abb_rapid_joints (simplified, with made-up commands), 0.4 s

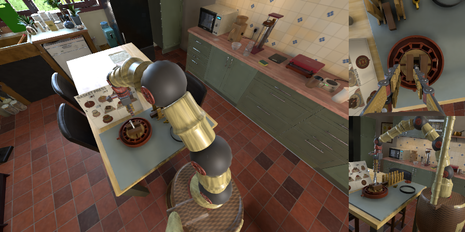R joints -26 22 18 82 0 56 109, 604 286 245, 1 1 -100, -99 -13 -1, 30. Torso joints 356. Base. Camera 45 174 911, 53 -19 -82, -33 -94 1
MoveAbsJ [-26.2,21.9,18.4,82.3,0.3,56.4,108.8], v10, fine, tool0;
g_MoveTo 30.0;
Set_torso [356.0];
Set_base [0.0,0.0,0.0];

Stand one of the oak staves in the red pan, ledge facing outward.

MoveAbsJ [-17.4,21.2,20.0,84.3,0.4,54.0,95.7], v300, fine, tool0;
Set_base [0.0,0.1,0.0];
